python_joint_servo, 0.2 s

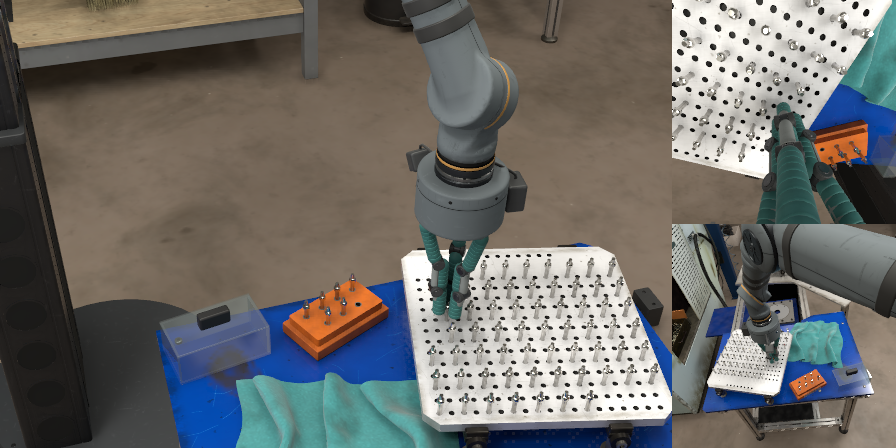R joints 49 6 82 66 -10 38 -29, 417 -479 82, 0 1 -100, -59 -81 0, 7. Torso joints 855. Base. Camera 33 -1279 900, 23 75 -62, 96 -28 1
arm.servo_j([0.857, 0.100, 1.435, 1.148, -0.167, 0.655, -0.498])
arm.gripper.move(0.007)
torso.move(0.855)
base.move(0.000, 0.000, 0.000)

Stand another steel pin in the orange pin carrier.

arm.servo_j([0.851, 0.110, 1.365, 1.232, -0.163, 0.639, -0.498])
arm.gripper.move(0.000)
